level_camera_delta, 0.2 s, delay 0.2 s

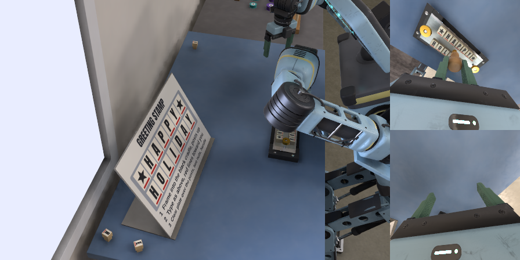R 346 902 1398, 0 100 -1, 86 1 51, 100. L 346 916 1058, 0 100 0, -23 0 97, 30. Base. Camera 1033, 2 69 72, 100 -2 0

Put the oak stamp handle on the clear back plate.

R499500500500500500500 L499507500501611501489 B500500500
